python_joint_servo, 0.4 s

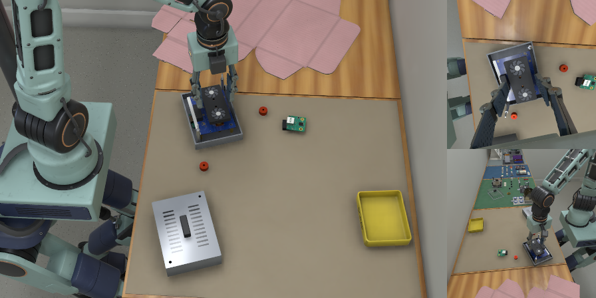R joints -65 6 -36 125 4 50 -82, 335 178 88, 0 0 -100, 95 31 0, 60. Torso joints 238. Base. Camera 417 -712 1176, -4 56 -82, 100 6 -1
arm.servo_j([-1.132, 0.098, -0.628, 2.189, 0.069, 0.873, -1.426])
arm.gripper.move(0.060)
torso.move(0.238)
base.move(0.000, 0.000, 0.000)

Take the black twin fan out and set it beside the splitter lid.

arm.servo_j([-1.120, 0.121, -0.623, 2.208, 0.090, 0.834, -1.447])
